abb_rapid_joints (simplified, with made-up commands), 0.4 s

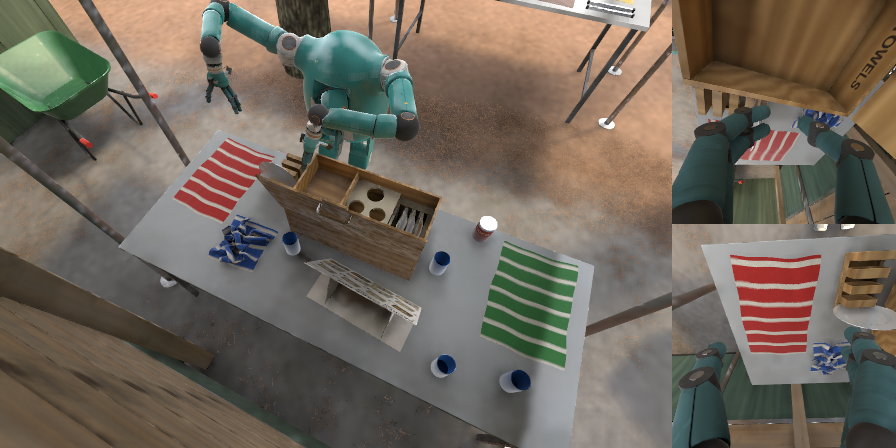R joints 76 113 -54 124 109 -84 -56, 340 -400 364, 19 -1 -98, 0 100 -1, 126, tips 0 -75 146, 12 74 147, -12 74 147. L joints 97 51 -71 112 -92 76 98, 438 33 298, 23 -21 -95, 95 27 17, 30, tips 0 24 145, 12 -23 146, -12 -23 147. Torso joints 487. Base. Camera 1177 551 1382, -43 -23 -87, -42 91 -3
T_ROB_R: MoveAbsJ [76.4,112.7,-53.9,123.6,108.5,-83.8,-55.7], v10, fine, tool0;
T_ROB_R: g_MoveTo 126.1;
T_ROB_R: Set_thumb [0.0,-74.9,145.6];
T_ROB_R: Set_index [11.5,73.6,146.7];
T_ROB_R: Set_middle [-11.5,73.7,146.7];
T_ROB_L: MoveAbsJ [96.7,51.1,-71.3,112.3,-92.0,76.3,98.2], v10, fine, tool0;
T_ROB_L: g_MoveTo 29.8;
T_ROB_L: Set_thumb [0.0,24.0,145.4];
T_ROB_L: Set_index [11.5,-22.9,146.4];
T_ROB_L: Set_middle [-11.5,-22.9,146.8];
Set_torso [486.8];
Set_base [0.0,0.0,0.0];

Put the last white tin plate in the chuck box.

T_ROB_R: MoveAbsJ [76.4,112.7,-53.9,123.7,108.6,-83.8,-55.7], v10, fine, tool0;
T_ROB_L: MoveAbsJ [97.4,37.3,-72.7,103.9,-94.5,74.3,92.4], v300, fine, tool0;
T_ROB_L: g_MoveTo 30.0;
T_ROB_L: Set_thumb [0.0,24.1,145.4];
T_ROB_L: Set_index [11.5,-23.0,146.3];
T_ROB_L: Set_middle [-11.5,-23.0,146.7];
